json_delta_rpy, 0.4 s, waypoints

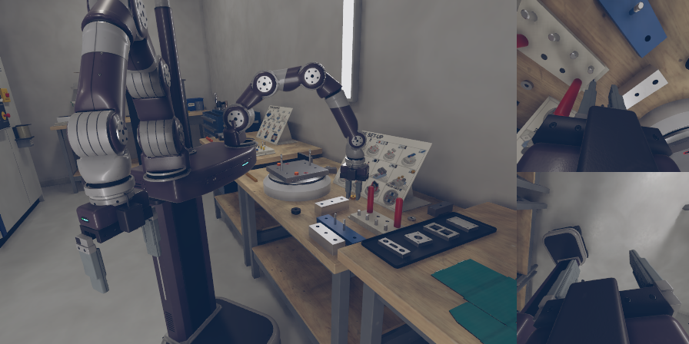R 270 -480 254, 0 0 -100, 0 -100 0, 94. L 459 339 93, -2 1 -100, -100 5 2, 26. Base. Camera 685 -720 537, -50 81 -30, 86 50 -6

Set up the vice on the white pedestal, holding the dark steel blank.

{"right": {"position": {"x": -0.1, "y": -0.1, "z": -0.1}, "rotation": {"roll": 0.0, "pitch": -0.1, "yaw": 0.0}}, "left": {"position": {"x": 28.5, "y": -15.0, "z": -22.8}, "rotation": {"roll": -0.5, "pitch": -0.6, "yaw": -4.4}}}
